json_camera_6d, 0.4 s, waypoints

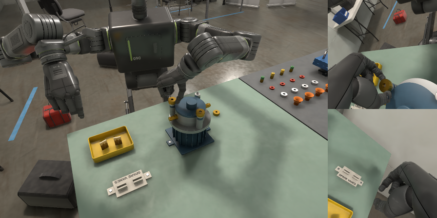R -229 5 578, 6 76 65, 42 57 -70, 7, tips 15 31 124, 15 63 125, 6 44 74, -10 40 66, -22 39 60. L 29 -34 715, 5 77 64, 88 26 -39, 13, tips 15 -28 124, 16 -66 125, 7 -45 63, -11 -43 56, -22 -42 51. Base. Camera 1417, -5 -76 -65
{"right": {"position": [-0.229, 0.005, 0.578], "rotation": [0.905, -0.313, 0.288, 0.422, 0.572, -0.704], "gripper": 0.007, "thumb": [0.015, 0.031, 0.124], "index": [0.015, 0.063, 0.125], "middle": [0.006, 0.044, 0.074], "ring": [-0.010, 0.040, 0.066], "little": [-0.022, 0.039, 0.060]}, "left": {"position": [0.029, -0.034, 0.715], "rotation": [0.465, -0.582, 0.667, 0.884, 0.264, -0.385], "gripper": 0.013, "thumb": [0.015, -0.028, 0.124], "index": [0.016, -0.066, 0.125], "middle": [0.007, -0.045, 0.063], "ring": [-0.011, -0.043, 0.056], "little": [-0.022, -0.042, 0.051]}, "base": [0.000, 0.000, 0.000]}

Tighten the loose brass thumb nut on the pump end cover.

{"right": {"position": [-0.230, 0.006, 0.578], "rotation": [0.905, -0.312, 0.289, 0.422, 0.572, -0.703], "gripper": 0.007, "thumb": [0.014, 0.031, 0.125], "index": [0.015, 0.063, 0.125], "middle": [0.006, 0.043, 0.073], "ring": [-0.010, 0.040, 0.066], "little": [-0.021, 0.039, 0.060]}, "left": {"position": [0.027, -0.034, 0.715], "rotation": [0.118, -0.648, 0.753, 0.992, 0.037, -0.123], "gripper": 0.014, "thumb": [0.015, -0.027, 0.124], "index": [0.016, -0.068, 0.125], "middle": [0.007, -0.045, 0.063], "ring": [-0.011, -0.043, 0.055], "little": [-0.021, -0.041, 0.052]}, "base": [0.000, 0.000, 0.000]}
